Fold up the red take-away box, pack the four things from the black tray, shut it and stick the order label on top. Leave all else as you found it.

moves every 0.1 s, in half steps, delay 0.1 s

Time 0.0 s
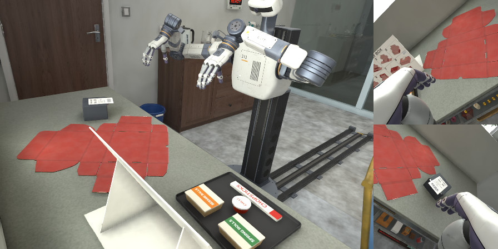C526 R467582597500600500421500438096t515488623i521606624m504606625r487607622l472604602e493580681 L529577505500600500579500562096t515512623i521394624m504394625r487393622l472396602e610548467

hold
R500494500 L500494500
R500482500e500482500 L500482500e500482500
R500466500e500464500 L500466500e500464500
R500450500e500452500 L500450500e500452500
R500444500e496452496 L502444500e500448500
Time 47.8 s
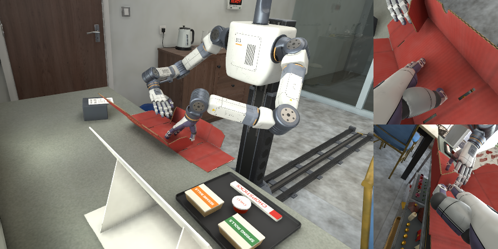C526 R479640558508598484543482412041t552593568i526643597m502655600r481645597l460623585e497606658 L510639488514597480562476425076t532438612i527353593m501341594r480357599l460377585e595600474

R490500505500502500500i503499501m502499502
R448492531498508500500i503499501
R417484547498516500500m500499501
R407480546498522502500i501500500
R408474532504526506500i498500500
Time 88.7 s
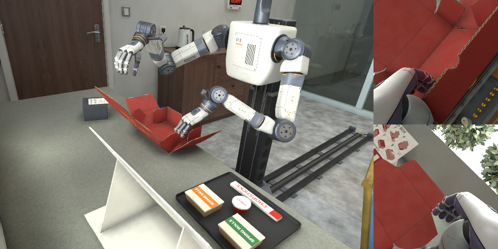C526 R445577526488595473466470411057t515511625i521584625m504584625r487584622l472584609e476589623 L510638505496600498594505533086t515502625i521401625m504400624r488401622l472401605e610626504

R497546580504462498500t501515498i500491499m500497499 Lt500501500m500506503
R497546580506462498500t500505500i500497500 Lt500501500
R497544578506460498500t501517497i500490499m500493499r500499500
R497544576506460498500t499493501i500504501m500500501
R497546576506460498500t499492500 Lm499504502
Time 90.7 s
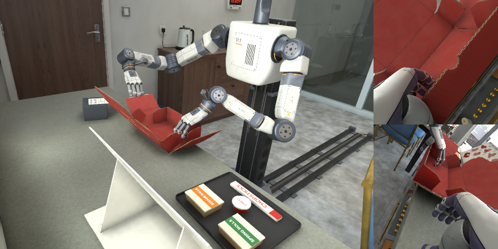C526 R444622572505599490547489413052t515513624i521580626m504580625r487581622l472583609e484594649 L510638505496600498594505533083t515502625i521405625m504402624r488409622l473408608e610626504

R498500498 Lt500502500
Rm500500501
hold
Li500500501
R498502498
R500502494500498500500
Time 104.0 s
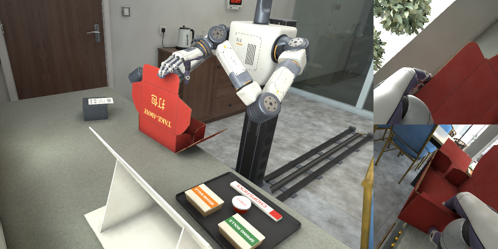C526 R472635536510599486563483424003t515543620i520560624m505562623r488564621l472566610e489606626 L492572497470594485584533543096t515513623i521394624m504394625r488393622l472396602e576591478

R500548500498502494500 Li499501500
hold
R502544500
Li500502501
Li500503501
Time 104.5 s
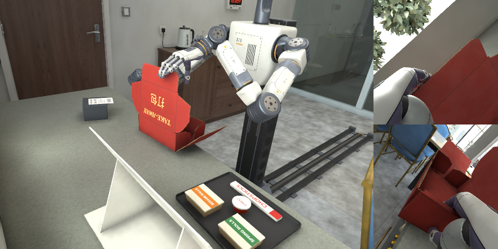C526 R471636536511598482563479425003t516543620i521560624m505562623r488563621l472566610e490607627 L492572497470594485584533543096t515513623i521394623m504394625r488393622l472396602e576591478

Li500504501
Li500504501
Li500505501
Li500505501
Li500505501
Li500504501
Li500504501
Li500504501
Li500504501
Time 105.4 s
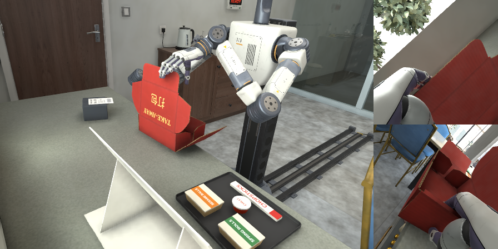C526 R471636536511598482563479425003t516543620i521560624m505562623r488563621l472566610e490607627 L492572497470594485584533543096t515513623i521404626m504394625r488393622l472396602e576591478

Li500504501
Li500503501
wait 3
Li501500500
Li500499500
hold
Li500498500
hold
hold
Li500499499
Li500498499
hold
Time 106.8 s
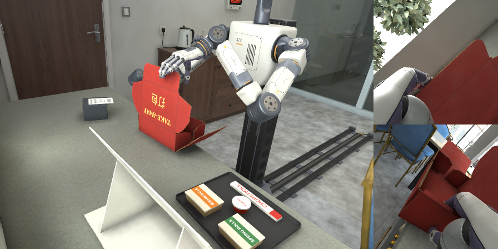C526 R471636536511598482563479425003t516543620i521560624m505562623r488563621l472566610e490607627 L492572497470594485584533543096t515513623i521405627m504394625r488393622l472396602e576591478

Li500495499
Li500493498
Li500493498
L492492493t500486501i500508500m500509500r500508500l501506503
L487452489t500482502i500516501m500513500r500512500l501509505
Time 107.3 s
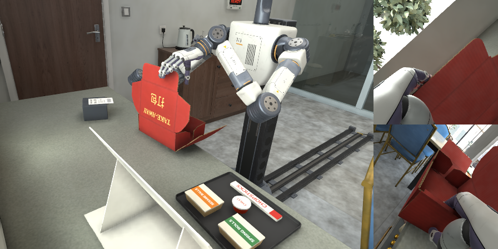C526 R471636536511598482563479425003t516543620i521560624m505562623r488563621l472566610e490607627 L492572497470594485584533543096t515513623i521397624m504394625r488393622l472396602e576591478

L493428482500504498500t500483501m500513500
L528456468502518496500t500486500i500513500m500512500r500510499l500506503
L569506454502532494500t500490500i500505500m500512500r500511500l500508503
L592536444502540494500t500496500i500505500m500511500r500511500l500509502
Rt504525487r500495499l501496499 L594540444500542494500t500497500i500499500m500505500r500505500l500510501
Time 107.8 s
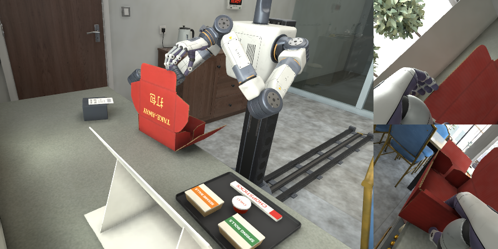C526 R471636536512598481563478426003t516543620i521560624m505562623r488563621l472567610e490607627 L498563492471595488589531534061t515490624i521415625m504413625r488410622l472407608e579587473

L590542446501542490500m500505500r500505500l500506500
L588552444503542488500t500495500i498507500m500501500r500505500l500504500
Rl501498500 L584560439503540486500t500493500i498516501m500501500r500503500l500501500
L580554445503542492500t500491499i499510500m500501500
L571558451501542492500t500502500i500502500m500501500
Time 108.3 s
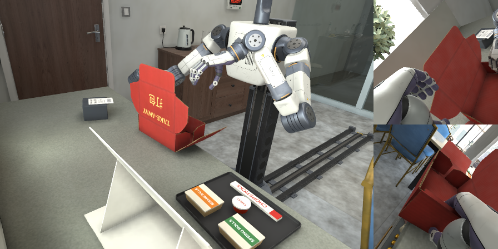C526 R472636536511598482563479425003t516543620i521560624m505562623r488563622l472566609e490607627 L521572481473596499596527501052t515484624i521417625m504417625r488419622l473417609e609594466

L563570452500542494500m500502500
L553582451500542494500i500499500e573522519
L547592451500542494500e561524524
L543596453498540494500e547520521
L539600456496538494500
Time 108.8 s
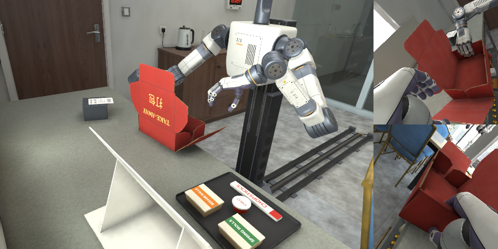C526 R472636536512598482563479425003t516543620i521560624m505562623r488563622l472567609e490607627 L538589470478597508592523467051t515486624i521420625m504419625r488419622l473417609e630599469

L528606464495532492500
L514612473495526488500
L495608488493522486500
L478592505493522488500
L458554525493522491500
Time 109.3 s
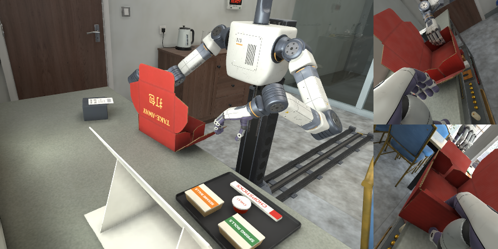C526 R472636535512598482563478425003t516543620i521560624m505562623r488563622l472567609e490607627 L545613463487599509582515444051t515486624i521420625m504420625r488419622l473417609e635603473

L441532548496524494500i500493500m500494501
L433504552498522496500i501495500m500494501
L437496550500520498500i500499500
L441492548502514500500m500495501
L443488548502508502500
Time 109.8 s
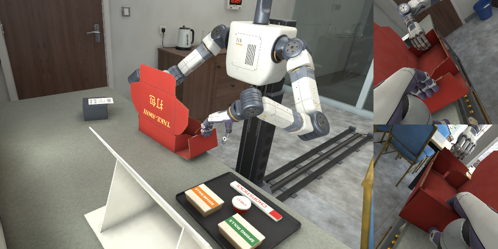C526 R472636535511598482563479426003t516543620i521560624m505562623r488563622l472568609e490607627 L534619472492599508571511430052t515486624i521419625m504420625r488419622l473417609e623605473

L447480549504502502500
L449472547504500502500
L453464541m500499500
L453466539504500502500m500500501
L451480543509500509500
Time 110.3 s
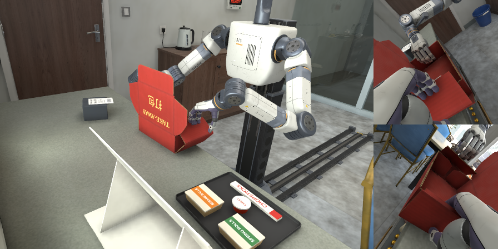C526 R472636535511598482563479425003t516543620i521560624m505562623r488563622l472568609e490607627 L523613484490599510568514428053t515486624i521420625m504418625r488419622l473417609e611605474

L449500545517500515500m500501500e474528534
L451526545523500520500
L460540535521500519500
L477538517513500513500
L492526499
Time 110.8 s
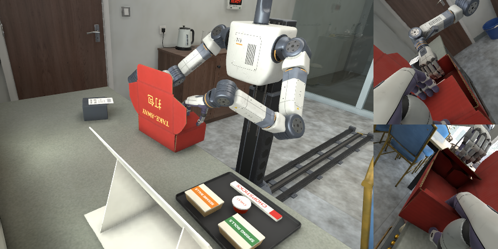C526 R472636535512598482563479425003t516543620i521560624m505562623r488563622l472567609e490607627 L512613496478595523565531431052t515486624i521420625m504419625r488419622l473417609e605611482

Lt500499500
hold
Lm500501500
hold
L494510496
L497516492m500502500
L499526486500502498500t499499501
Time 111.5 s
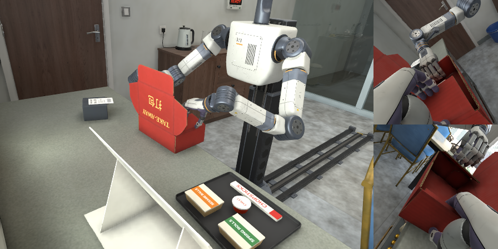C526 R472636535511598482563479425003t516543620i521560624m505562623r488563622l472568609e490607627 L512615496476594525564535431053t515487624i521420625m504419625r488419622l473417609e607613483

L501536484
L501540486
L501542488496500496500
L501544488491500489500
L501548488485500483500t500500499
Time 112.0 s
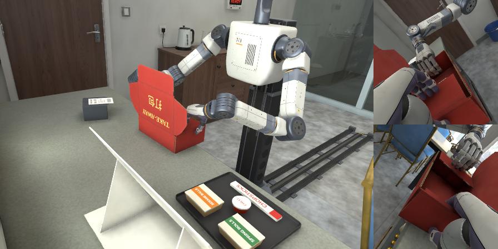C526 R472636535511598482563479425003t516543620i521560624m505562623r488563622l472568609e490607627 L513621494477594524564534431052t515487625i521420625m504419626r488419622l473417609e609614484

L503548488481500481500m500503499
L501538490483500485500
L498522494491500491500
hold
hold
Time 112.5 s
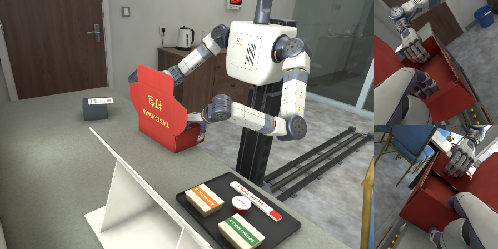C526 R472636535511598482563479425003t516543620i521560624m505562623r488563622l472568609e490607627 L515630492487598513567518428052t515486624i521419625m504421625r488419622l473417609e608612482

L496508496500500498500t500498500i501503500m500500501r500502500l500503500
L496510496t500495500i500505500r500505500l500506500
L496512496498500498500i500500501m500499500l500506500
L496512498498500498500t500495500i500499500r500505500l500506500
L496512498498500496500t500496500r499500500l500506500
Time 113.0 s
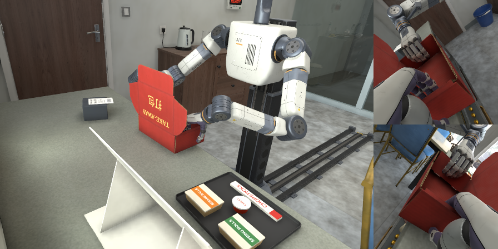C526 R472636535511598482563479425003t516543620i521560624m505562623r488563622l472568609e490607627 L515631492488599512567517427047t515483624i521421625m504420625r488422622l472422609e609612482

L496512496t500496500l500506500
L494512496t500497500l500505500
L494512496498500498500t500497500r500501500l500505500
L494512496t500497500l500500501
L496512496498500498500t500497500l500499500
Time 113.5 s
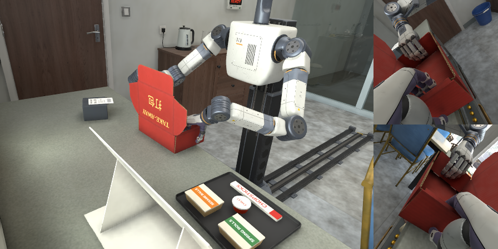C526 R472636535511598482563479425003t516543620i521560624m505562623r488563622l472568609e490607627 L515632491489599511567515427044t515478624i521419625m504419625r487422622l472429609e608612482

L496512496498500496500i500502500l500493500
L496512496t501486497i500509500m500504500r501502499l500495500
L496510496t503472491i499517498m500509499r501504499
L496510496498498498500t504465485i499522496m500511498r501506499l500502500
L496510498l500501500
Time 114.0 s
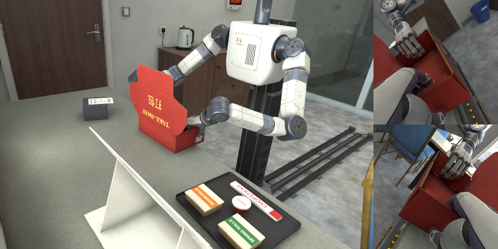C526 R472636535511598482563479425003t516543620i521560624m505562623r488563622l472568609e490607627 L515634491491599509567513427027t516466622i521425625m504423625r488424621l472423609e608612482

L492510501500500498500t503474487i500516495m500509498r500504500l500501500
L490510503500502498500t503476489i500515495m500507499r500504500l500502500
L490510505i500515495m500506499l500501500
L490508505t504475488i499516495m500506499r500504500l500501500
Lr500504500l500501500
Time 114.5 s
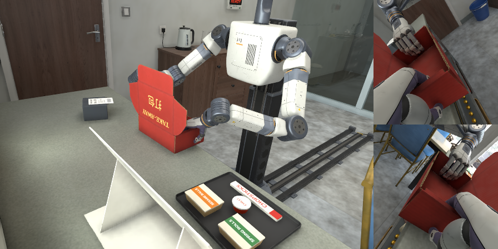C526 R472636535511598482563479425003t516543620i521560624m505562623r488563622l472568609e490607627 L516635490492599508567511427009t516458620i521435624m504433623r488431621l473426609e609612482

hold
Lr500503499
Li500514495r500503499l500502500
hold
Lt503475487
Ll500502500
hold
Ll500502500
Ll500502500
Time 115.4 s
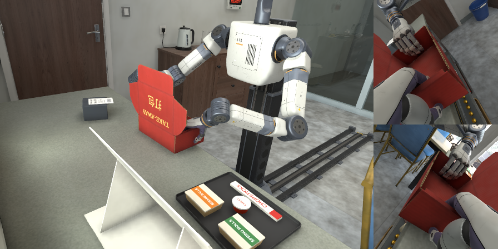C526 R472636535511598482563479425003t516543620i521560624m505562623r488563622l472568609e490607627 L516635490492599508567511427008t515458620i520436624m504435623r488434621l473430609e609612482

Lt503476488l500502500
Ll500502500
Lm501505498l500502500
Ll500502499
hold
Li500513496
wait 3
Lr500503499
hold
Lt503477489
hold
hold
L492508501
R500540500 L494508498
R494538496 L490508493m500506497
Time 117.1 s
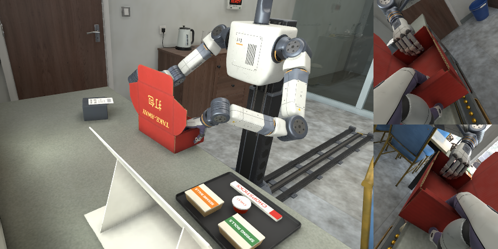C526 R472636535511598482563479425003t516543620i521560624m505562623r488563622l472568609e490607627 L516635490492599508567511427007t516457620i521436624m504435623r488435620l473433608e609612482

R489536491 L483508489
R483534485 L477506486t502477489i499516494m500509496r500504499l500501500
R481532483 L475508486
R487532487 L483512491502500502500t503478490
L488518495506498504500i500516495
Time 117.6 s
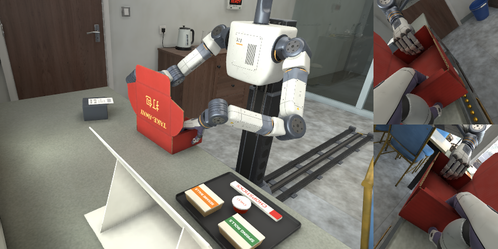C526 R469636534512598483563479425003t516543620i521560624m505562623r488563622l473567609e489606624 L514635487492599508567511427005t515456621i520436624m504435623r487435621l473433609e607611481

L492524499508498507500
L490530499510500507500
L490534501510500507500
L490538501510500505500t504474485i499515494m500505499r500503500
hold
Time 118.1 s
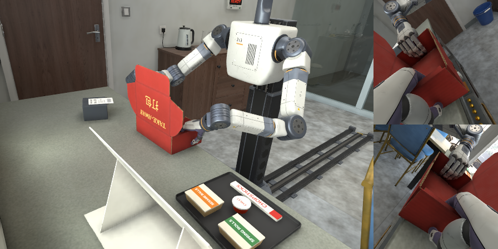C526 R469636533512598483563479425003t516543620i521560624m505562623r488562622l473567609e489606623 L513636487486598513566519427003t516456621i521439624m504437622r488436620l473432609e608612482

hold
L492536501
Lt504474486r500504499l500502500
hold
L490536501500496494500
L490536503493496486500
L490534503489496483500
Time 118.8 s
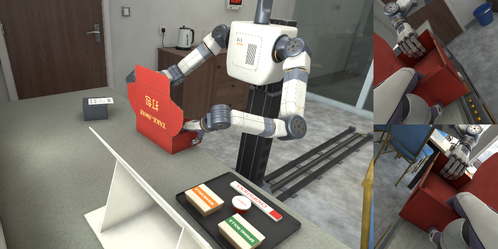C526 R469636533511598483563479425003t516543620i521560624m505562623r488562622l473567609e489606623 L513636487486598512565518427003t516456620i521438624m504437623r487437621l472432609e608612482

hold
L490534501
hold
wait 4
L494542500508500503500
L496548498514500507500
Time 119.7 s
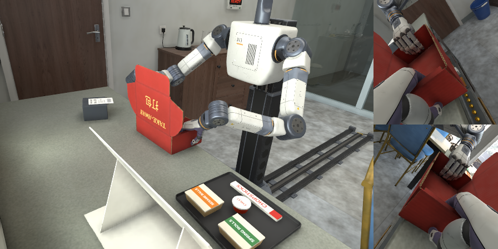C526 R469636533512598483563479425003t516543620i521560624m505562623r488562622l473567609e489606623 L514636487491599507567512427003t516456620i520438624m504437623r487436621l472433609e606611482

L496548496514498505500
hold
L494546498
hold
hold
L494544498510496499500t503479490i500511497m500502500r501503500l501502501
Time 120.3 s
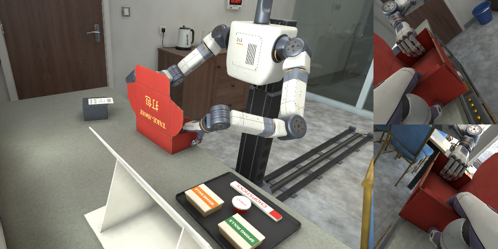C526 R469636533512598483563479425003t516543620i521560624m505562623r488563622l473567609e489606623 L513637487486598512565518426003t516456620i520438623m504437623r487437621l472430609e608612482

L494544498512496501500t502483493i500508498m500501500r501502500
Lt502486494i500507498l501502500
L496544498510494499500t501488495i500505498m500500501l501502500
Lt501489496i500504499
Lt501490496i500503499m500499500
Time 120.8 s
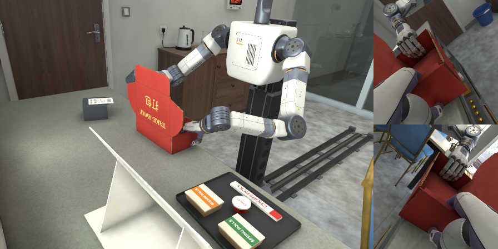C526 R469636533512598482563479425003t516543620i521560624m505562623r488563622l473567609e489606623 L513637487484598513564521426005t516458621i521439624m504437623r488438621l472428609e608613483

Lt501490497m500499500l501502500
Ll501502500
Lt500490497i500502499
Li500502500m500499500l501502500
Lt501490497
